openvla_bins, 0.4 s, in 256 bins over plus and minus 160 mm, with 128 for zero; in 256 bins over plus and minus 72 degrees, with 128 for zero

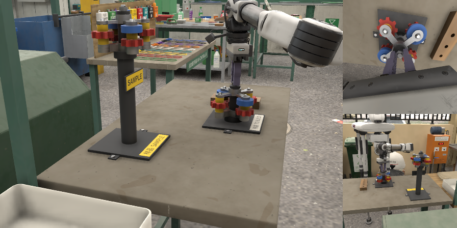R 204 -107 1143, 1 94 33, -5 -33 94, 18. Base. Camera 1265, 0 -94 -33

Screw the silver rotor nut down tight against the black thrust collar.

128 128 129 128 205 155 21 128 128 128
